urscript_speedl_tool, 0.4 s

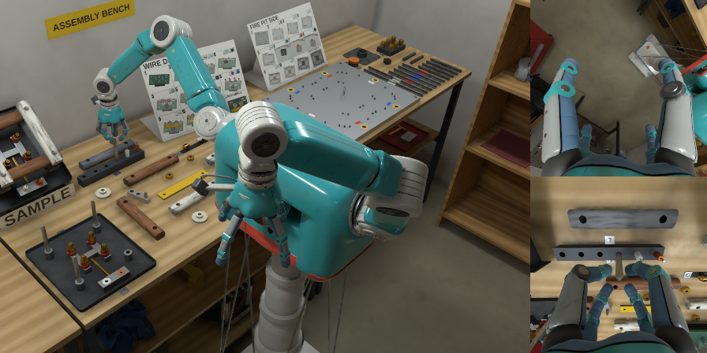R -446 1109 1590, 1 100 1, 100 -1 3, 29, tips 0 -21 123, 21 0 123, 0 21 123, -21 0 123. L 21 664 680, -1 100 0, -73 0 68, 126, tips 0 73 123, 73 0 123, 0 -73 123, -73 0 123. Base. Camera 1240, 4 62 79, 100 -6 0

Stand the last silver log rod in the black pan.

speedl(in_tool([-0.001, 0.000, 0.114, 0.00, 0.00, 0.00]), a=5) # right
rq_move(196) # right
set_thumb([0.000, 0.000, 0.000]) # right
set_index([0.000, 0.000, 0.000]) # right
set_middle([0.000, 0.000, 0.000]) # right
set_ring([0.000, 0.000, 0.000]) # right
speedl(in_tool([0.000, 0.000, 0.000, 0.00, 0.00, 0.00]), a=5) # left
rq_move(0) # left
set_thumb([0.000, 0.000, 0.000]) # left
set_index([0.000, 0.000, 0.000]) # left
set_middle([0.000, 0.000, 0.000]) # left
set_ring([0.000, 0.000, 0.000]) # left
set_base([0.000, 0.000, 0.000])
